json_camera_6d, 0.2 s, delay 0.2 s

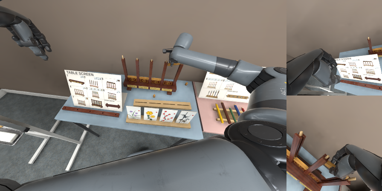R 206 -234 692, 8 57 82, 8 -82 57, 10, tips 18 34 124, 25 62 124, 6 59 123, -14 43 56. L -337 -148 323, 0 57 82, 45 73 -51, 30, tips 17 -24 124, 26 -70 125, 6 -70 125, -13 -40 67. Base. Head -12 55. Camera 723, 0 -57 -82
{"right": {"position": [0.206, -0.234, 0.692], "rotation": [-0.994, -0.016, 0.110, 0.076, -0.819, 0.569], "gripper": 0.010, "thumb": [0.018, 0.034, 0.124], "index": [0.025, 0.062, 0.124], "middle": [0.006, 0.059, 0.123], "ring": [-0.014, 0.043, 0.056]}, "left": {"position": [-0.337, -0.148, 0.323], "rotation": [0.893, -0.368, 0.259, 0.450, 0.733, -0.509], "gripper": 0.030, "thumb": [0.017, -0.024, 0.124], "index": [0.026, -0.070, 0.125], "middle": [0.006, -0.070, 0.125], "ring": [-0.013, -0.040, 0.067]}, "base": [0.000, 0.000, 0.000], "head": [-0.208, 0.960]}

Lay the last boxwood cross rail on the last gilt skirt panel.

{"right": {"position": [0.209, -0.200, 0.741], "rotation": [-0.997, -0.068, 0.035, 0.076, -0.825, 0.560], "gripper": 0.000, "thumb": [0.021, 0.067, 0.109], "index": [0.024, 0.046, 0.118], "middle": [0.006, 0.042, 0.115], "ring": [-0.013, 0.043, 0.056]}, "left": {"position": [-0.336, -0.148, 0.323], "rotation": [0.893, -0.368, 0.259, 0.450, 0.734, -0.509], "gripper": 0.031, "thumb": [0.017, -0.023, 0.124], "index": [0.026, -0.070, 0.125], "middle": [0.006, -0.070, 0.125], "ring": [-0.013, -0.040, 0.067]}, "base": [0.000, 0.000, 0.000], "head": [-0.209, 0.960]}
